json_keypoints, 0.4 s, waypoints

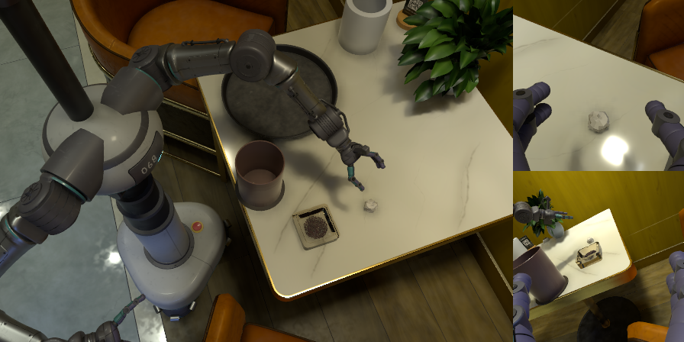R 273 -281 956, 68 73 -7, 66 -65 -38, 83, tips 0 -50 96, 8 49 97, -8 49 97. L 553 233 915, 81 -15 -57, -27 -95 -14, 60, tips 0 36 96, 8 -35 97, -8 -35 97. Camera 522 -291 1855, -21 40 -89, 90 45 -1
{"right": {"points": [191.3, -368.0, 964.4, 239.5, -247.1, 975.4, 307.2, -314.6, 936.6], "thumb": [0.0, -49.8, 96.1], "index": [7.6, 49.0, 96.9], "middle": [-7.6, 49.0, 96.9]}, "left": {"points": [455.9, 250.4, 984.0, 541.5, 194.6, 909.3, 563.5, 271.1, 920.7], "thumb": [0.0, 36.3, 96.4], "index": [7.6, -35.3, 96.8], "middle": [-7.6, -35.3, 96.8]}}

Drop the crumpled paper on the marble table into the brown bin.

{"right": {"points": [191.3, -368.0, 924.5, 239.5, -247.1, 935.4, 307.3, -314.6, 896.7]}, "left": {"points": [455.8, 250.5, 943.9, 541.4, 194.5, 869.2, 563.6, 271.2, 880.8], "thumb": [0.0, 36.4, 96.3], "index": [7.6, -35.6, 96.7], "middle": [-7.6, -35.6, 96.7]}}
